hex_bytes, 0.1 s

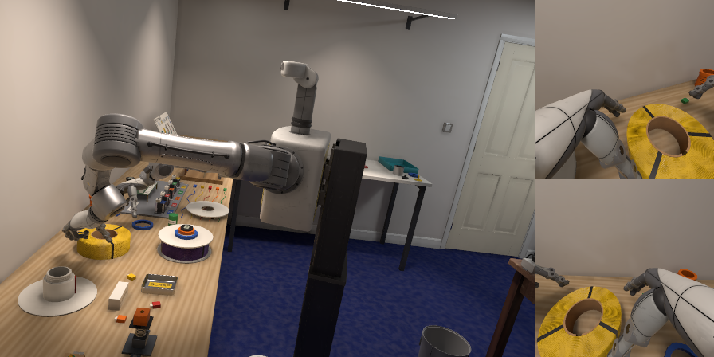R -475 606 1405, -7 86 -51, -97 6 23, 104, tips 9 -10 133, 26 112 135, 7 113 135, -11 43 72. L -501 627 1222, 5 87 49, 100 -6 0, 104, tips 9 10 133, 26 -112 135, 7 -113 135, -11 -44 71. Base. Camera 1513, 4 27 96, 99 -14 0

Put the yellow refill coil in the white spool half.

7E380D8508087EF7F40008008008008008008008008008008008008007FA80680680A7FD7EC000800800800800800800800800800800800800800800800
